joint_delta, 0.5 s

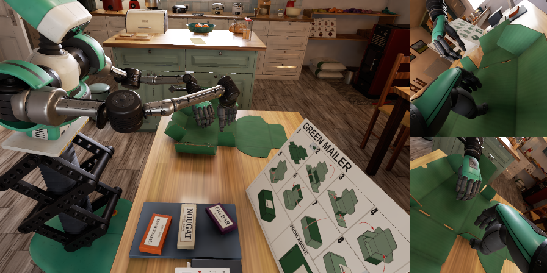R joints 94 5 -70 38 101 -74 -57, 647 24 903, 0 0 -100, 10 100 0, 30, tips 15 24 125, 21 70 126, 4 69 125, -13 70 121, -27 72 110. L joints 44 47 -32 93 94 -58 -49, 565 169 826, 14 -28 -95, -43 85 -31, 38, tips 16 -21 124, 21 -74 125, 4 -74 125, -12 -75 122, -27 -77 109. Torso joints 191. Base. Camera 570 -871 1400, 1 85 -52, 100 0 3

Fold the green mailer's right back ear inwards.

R494502473485526516476489t500506500i500494500m500495500r500495500l500495500 L489493499488503507482521t498521500i500500500m500500500r500500500l500500500 T498 B500500500
